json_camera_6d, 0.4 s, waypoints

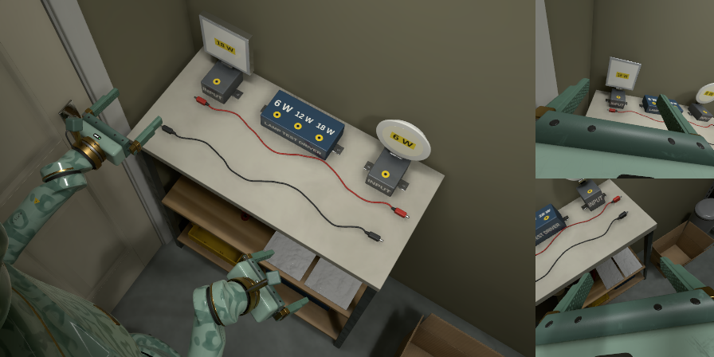R 34 204 1211, 60 -9 79, 57 75 -34, 110. L -280 -147 1253, 58 -70 41, 81 52 -25, 110. Base. Camera 2166, 0 -42 -91
{"right": {"position": [0.034, 0.204, 1.211], "rotation": [0.560, -0.655, -0.507, 0.566, 0.750, -0.343], "gripper": 0.110}, "left": {"position": [-0.280, -0.147, 1.253], "rotation": [0.034, -0.478, -0.878, 0.812, 0.525, -0.255], "gripper": 0.110}, "base": [0.000, 0.000, 0.000]}

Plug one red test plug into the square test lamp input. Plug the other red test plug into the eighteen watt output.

{"right": {"position": [0.035, 0.203, 1.212], "rotation": [0.561, -0.655, -0.506, 0.566, 0.750, -0.343], "gripper": 0.110}, "left": {"position": [-0.278, -0.148, 1.254], "rotation": [0.034, -0.478, -0.878, 0.812, 0.525, -0.254], "gripper": 0.110}, "base": [0.027, -0.007, 0.012]}
